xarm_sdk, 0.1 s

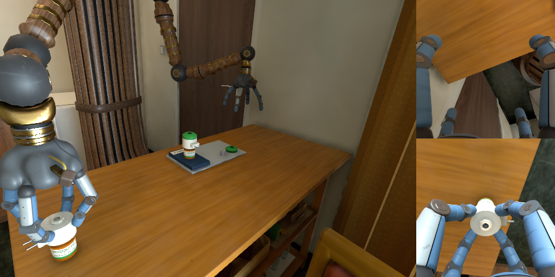R 526 -731 91, 0 0 -100, -83 -56 0, 53, tips 0 -37 178, 37 0 178, 0 36 178, -37 0 179. L 599 304 156, 0 0 -100, 0 -100 0, 195, tips 0 110 179, 110 0 179, 0 -110 179, -110 0 179. Base. Camera 953 -931 427, -39 85 -36, 90 43 4
right.set_servo_cartesian([525.5, -731.3, 91.4, -179.9, 0.0, -56.2])
right.set_gripper_position(232)
right.move_thumb(0.0, -36.5, 178.4)
right.move_index(36.7, 0.0, 178.3)
right.move_middle(0.2, 36.4, 178.1)
right.move_ring(-36.5, 0.0, 178.5)
left.set_servo_cartesian([599.3, 304.5, 156.2, -179.8, 0.1, -0.1])
left.set_gripper_position(850)
left.move_thumb(0.0, 109.8, 178.8)
left.move_index(109.7, 0.0, 178.8)
left.move_middle(0.0, -109.8, 178.8)
left.move_ring(-109.8, 0.0, 178.8)
base.move(0.0, 0.0, 0.0)

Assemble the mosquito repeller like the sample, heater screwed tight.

right.set_servo_cartesian([525.8, -731.2, 92.9, -179.9, 0.0, -56.4])
right.set_gripper_position(242)
right.move_thumb(0.0, -37.9, 178.3)
right.move_index(36.9, 0.0, 178.2)
right.move_middle(0.1, 36.8, 178.0)
right.move_ring(-36.9, 0.0, 178.5)
left.set_servo_cartesian([598.7, 305.2, 156.0, -179.9, 0.1, 0.0])
base.move(0.0, 0.1, 0.0)
